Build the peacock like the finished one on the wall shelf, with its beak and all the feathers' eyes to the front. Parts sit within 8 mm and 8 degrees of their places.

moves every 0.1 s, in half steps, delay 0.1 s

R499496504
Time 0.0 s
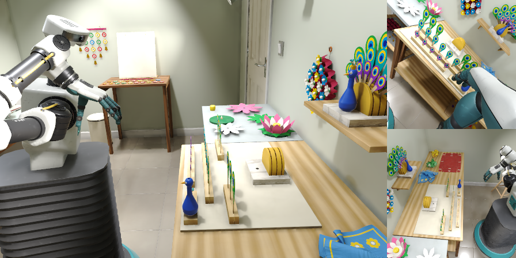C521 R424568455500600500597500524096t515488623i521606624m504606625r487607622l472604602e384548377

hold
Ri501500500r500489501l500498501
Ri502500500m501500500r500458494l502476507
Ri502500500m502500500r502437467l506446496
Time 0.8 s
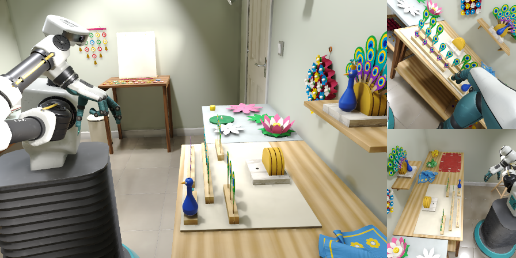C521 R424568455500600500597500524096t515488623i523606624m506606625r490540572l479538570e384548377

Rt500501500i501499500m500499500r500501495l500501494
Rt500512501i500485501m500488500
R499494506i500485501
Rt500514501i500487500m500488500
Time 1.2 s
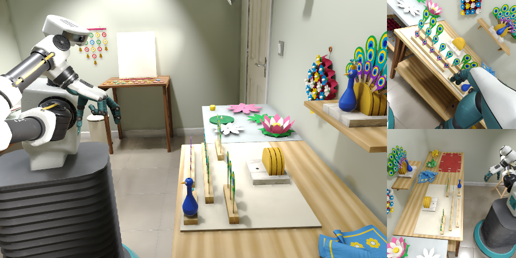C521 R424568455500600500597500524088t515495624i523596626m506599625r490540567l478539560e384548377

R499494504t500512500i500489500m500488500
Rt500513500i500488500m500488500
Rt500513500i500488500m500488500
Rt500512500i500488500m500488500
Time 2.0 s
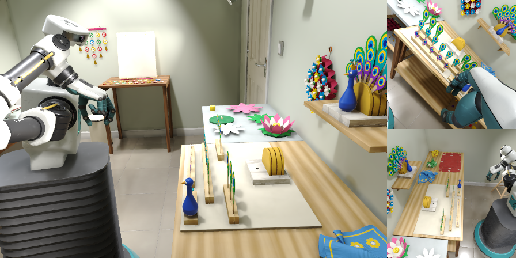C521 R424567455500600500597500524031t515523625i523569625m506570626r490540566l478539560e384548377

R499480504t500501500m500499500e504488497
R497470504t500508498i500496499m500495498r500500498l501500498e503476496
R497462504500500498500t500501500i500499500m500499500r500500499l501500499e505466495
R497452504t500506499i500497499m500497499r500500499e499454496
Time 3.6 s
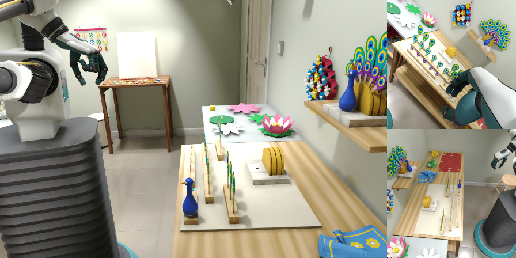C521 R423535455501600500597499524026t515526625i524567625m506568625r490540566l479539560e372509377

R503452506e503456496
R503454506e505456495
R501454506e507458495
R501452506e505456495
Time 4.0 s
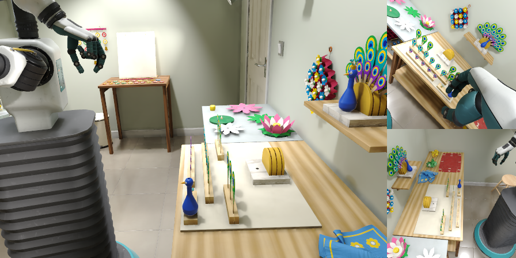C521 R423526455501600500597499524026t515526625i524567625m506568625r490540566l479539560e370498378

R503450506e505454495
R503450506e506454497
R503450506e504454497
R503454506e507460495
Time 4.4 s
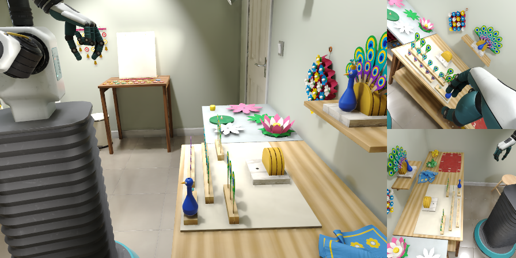C521 R423517455501600500597499524026t515526625i524567625m506568625r490540566l479539560e369487378

R503454506500500502500e508460497
R503456506e511464494
R503456506e510462497
R503458508e513466494
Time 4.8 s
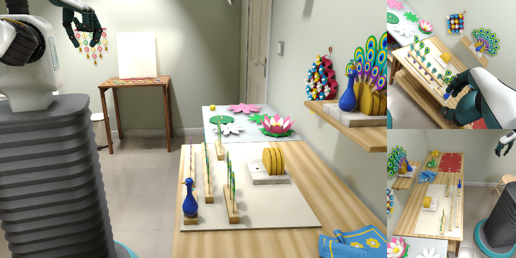C521 R423508455500600500597500524026t515526625i524567625m506568625r490540566l479539560e368477378

R503464508e523474491
R503474508e527486488
R503484506e521498491
hold
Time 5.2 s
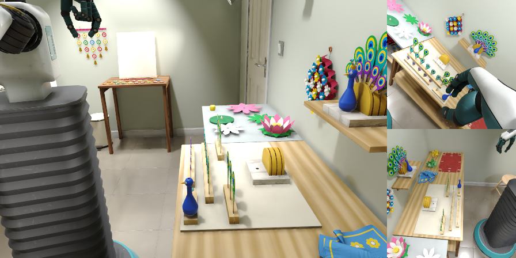C521 R423502455500600500597500524026t515526625i524567625m506568625r490540566l479539560e370470377

hold
hold
hold
hold
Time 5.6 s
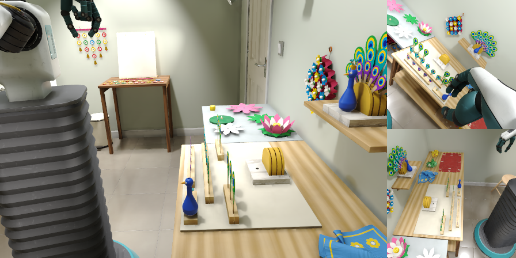C521 R423502455500600500597500524026t515526625i524567625m506568625r490540566l479539560e371469377

hold
R503496506 B503504500
B508512500
B514522499
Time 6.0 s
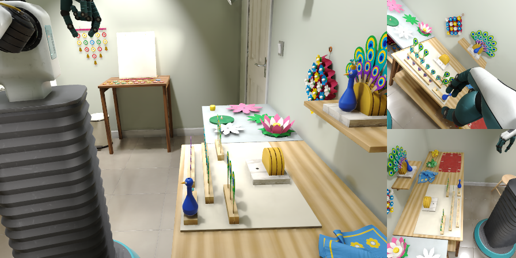C521 R423502455500600501597500524026t515526625i524567625m506568625r490540566l479539560e371469378

B520531499
B525539498
B530546498
B533551498
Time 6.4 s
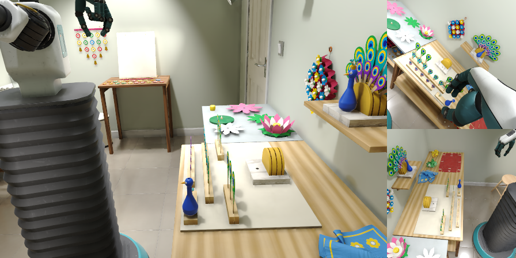C521 R429503471500600500597500524026t515526625i524567625m506568625r490540566l479539560e373467392

B536554499
B537557498
B538559498
B538559498
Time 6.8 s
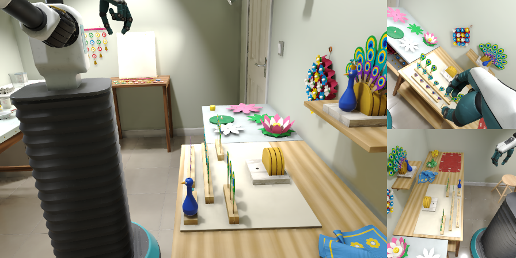C521 R438503497500600501597500523026t515526625i524567625m506568625r490540566l479539560e383469416

B537556498
B536554498
B532549498
B529544498
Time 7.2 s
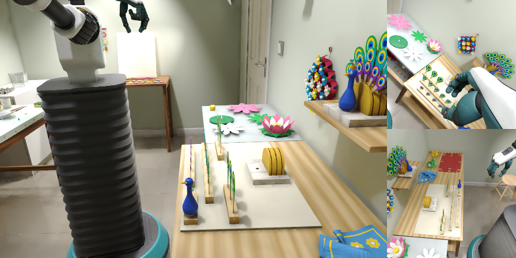C521 R447502523500600500597500523026t515526625i524567625m506568625r490540566l479539560e393470442

B523536499
B519528499
B513520499
B507510500
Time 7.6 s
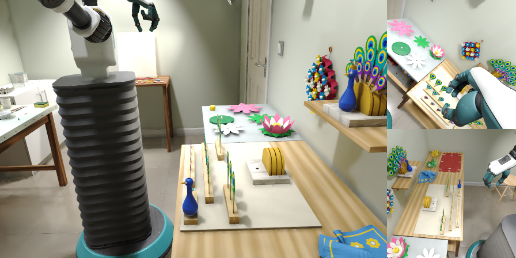C521 R454502540500600500597500522026t515526625i524567625m506568625r490540566l479539560e400471460

hold
hold
hold
hold
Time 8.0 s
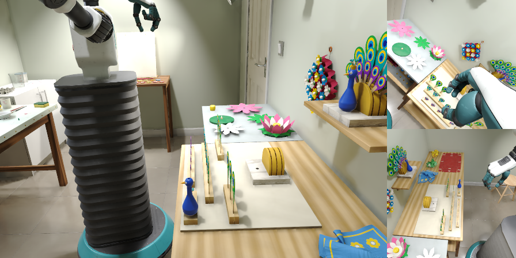C521 R454502540500600501597500522026t515526625i524567625m506568625r490540566l479539560e401471463

hold
hold
hold
hold
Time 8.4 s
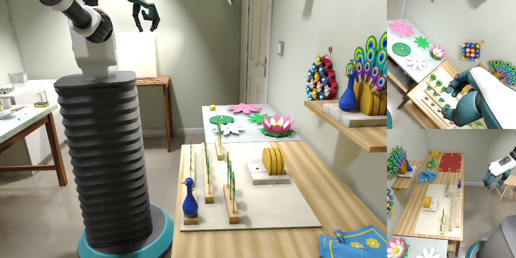C521 R453502541500600500597500522026t515526625i524567625m506568625r490540566l479539560e399469464

hold
E499502
E487519
E468548
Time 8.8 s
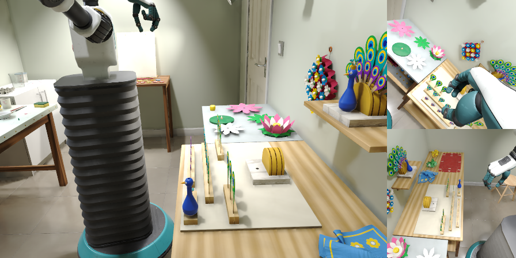C521 R454502540500600501597500522026t515526625i524567625m506568625r490540566l479539560e400470463

E447579
E435597
E438593
E455567
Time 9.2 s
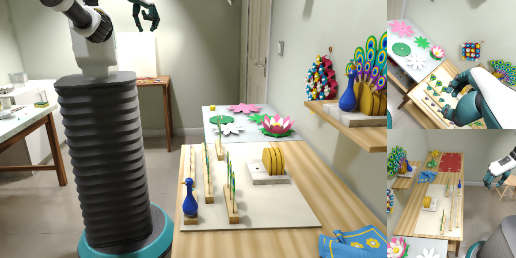C521 R454502540500600500597500522026t515526625i524567625m506568625r490540566l479539560e400469464

hold
hold
hold
hold
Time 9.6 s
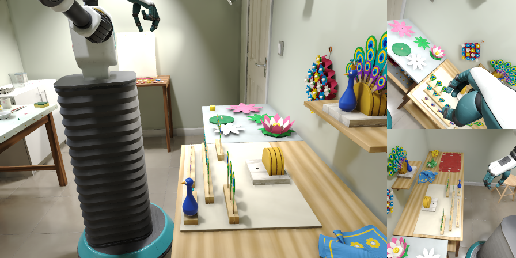C521 R454502540500600500597500522026t515526625i524567625m506568625r490540566l479539560e400470463

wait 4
R503498510501500502500
R503500514505502502500
R504500520509504504500
R504502525513504504500
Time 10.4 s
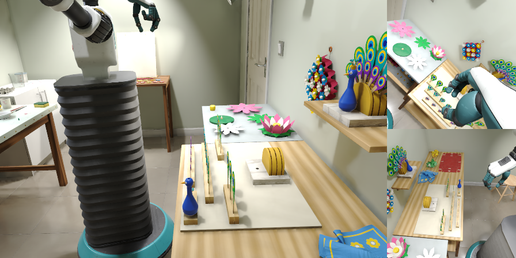C521 R454503541499600502598500522026t515526625i524567625m506568625r490540566l479539560e400469464

R506502529517504507500
R504502534521506509500
R506502537524508512500
R504502543528508515500
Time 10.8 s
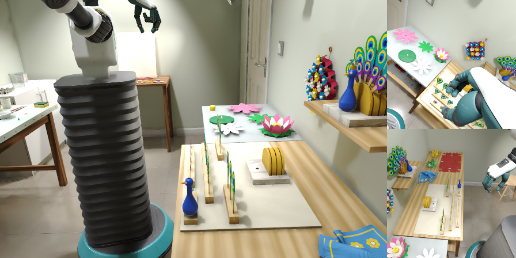C521 R454504546495599513598502519026t515526625i524567625m506568625r490540566l479539560e403471463

R504504550532510517500
R505502552535512520500
R502500555537514523500
R501498558542516528500
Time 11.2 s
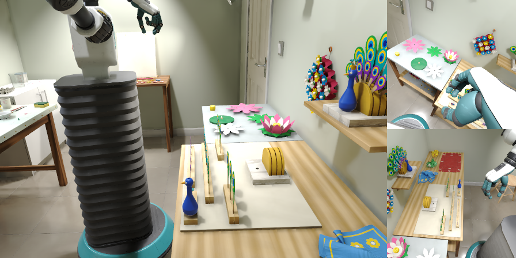C521 R454505554486593534599510513026t515526625i524567625m506568625r490540566l479539560e409473462

R501496558544518531500
R502494560545520535500
R502490560546522541500
R502488560549524546500
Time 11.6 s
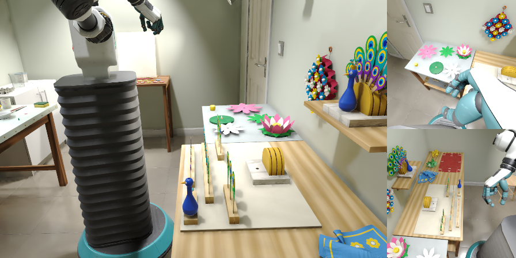C521 R454504567473572564595530506026t515526625i524567625m506568625r490540566l479539560e419480462

R503484557551526550500
R506480555552526556500
R511478551553528562500
R513476547551528568500
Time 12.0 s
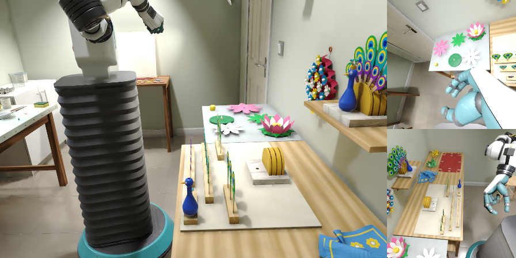C521 R454500577468539586583555506026t515526625i524567625m506568625r490540566l479539560e425488461

R517476541551528572500
R523476535552528577500
R528478528552528581500
R534480523552528586500
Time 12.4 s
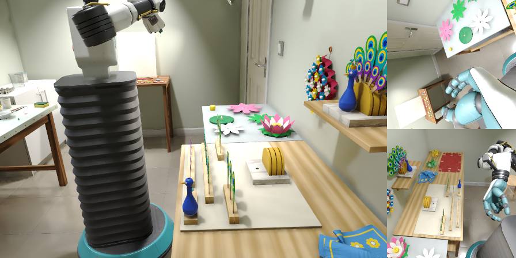C521 R457494584478492597551584519026t515526625i524567625m506568625r490540566l479539560e430500462

R538484516552528590500
R543488509552526595500e497580511
R548492502556524597500e492588515
R555498494558524598500e482584518
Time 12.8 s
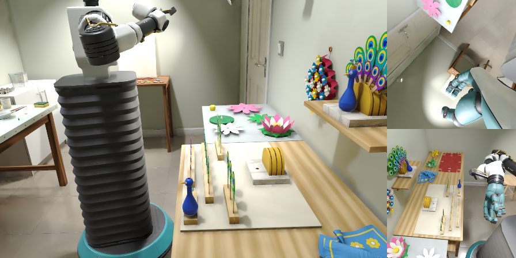C521 R465490585514454588502589546026t515526625i524567625m506568625r490540566l479539560e431514464

R563504483562524601500
R571506472568524604500
R580514458574528606500
R585518446575530596500
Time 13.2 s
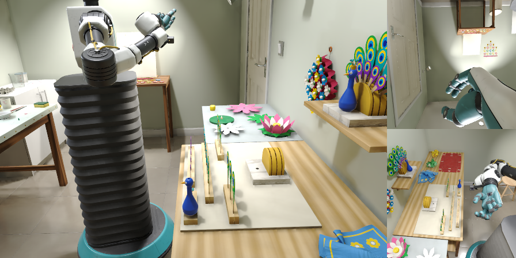C521 R479490579562448559463547580026t515526625i524567625m506568625r490540566l479539560e426530467

R586524437572534586500
R584528427568538573500
R579532422562540562500
R572538417557542553500
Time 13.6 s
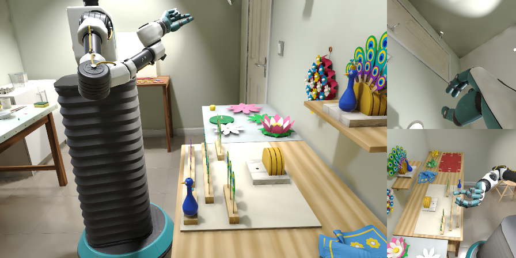C521 R497496565595476521474481595026t515526625i524567625m506568625r490540566l479539560e420539470

R564542415550544548500
R558550413547546546500e486516507
R551556412543546543500e490510503
R543566410543548543500
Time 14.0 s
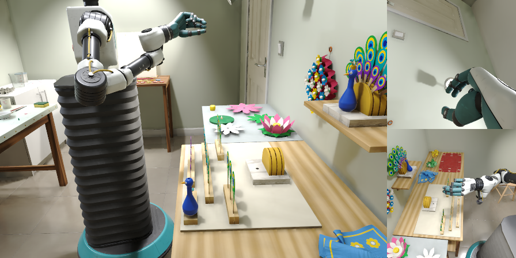C521 R510506546599509490514445582026t515526625i524567625m506568625r490540566l479539560e416543472

R535576412541548544500
R526588416539546545500
R518602423541544548500
R511616435543542552500
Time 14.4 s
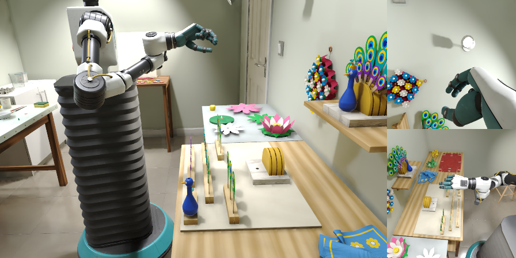C521 R516523526584543468554435554026t515526625i524567625m506568625r490540566l479539560e413548475

R504622455543536552500
R499618480539526549500
R495604503537518544500
R494592519534510539500
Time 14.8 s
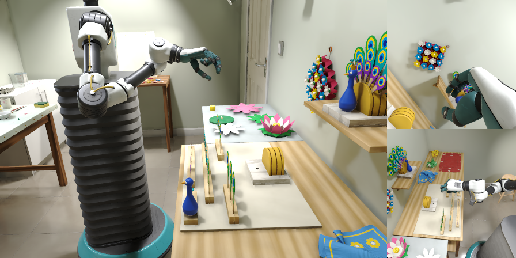C521 R516548516555577469583448519026t515526625i524567625m506568625r490540566l479539560e412559484

R493580531531506533500
R493570538527502531500
R491560543527500529500
R489550544524496524500
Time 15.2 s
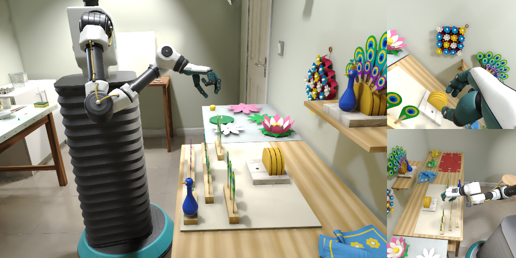C521 R514566521534593486594467505026t515526625i524567625m506568625r490540566l479539560e412568496

R489544544520496521500
R490536541519496519500
R493528538517496516500
R493520533514496513500
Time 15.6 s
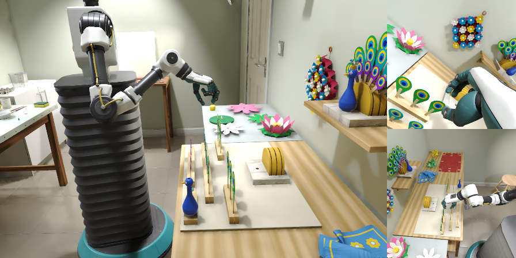C521 R511575530519598501598481504026t515526625i524567625m506568625r490540566l479539560e413573504

R494516528510496511500
R496510522508498507500
R497506515505498504500
hold
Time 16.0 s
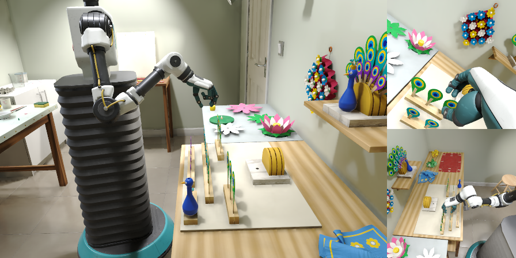C521 R510579535512599509599488505026t515526625i524567625m506568625r490540566l479539560e414574508

hold
hold
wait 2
R498496505
R499494507
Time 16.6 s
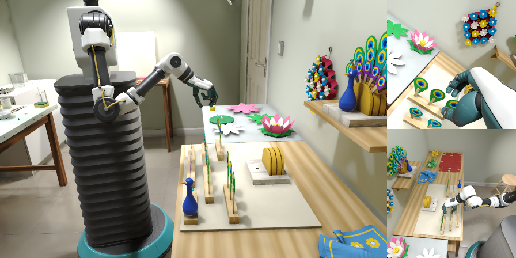C521 R509580536511599510599489505026t515526625i524567625m506568625r490540566l479539560e414575509

hold
hold
R501498502
hold
